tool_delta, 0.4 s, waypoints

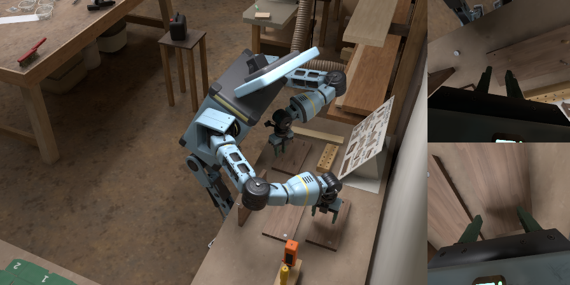R 390 1456 1092, 0 100 0, 88 0 -48, 76. L 248 1428 1461, 1 100 0, 86 -1 51, 30. Base. Camera 2312, -3 68 73, 100 5 0

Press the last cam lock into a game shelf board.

R499499500500500500500 L501499500500500500500 B481495387
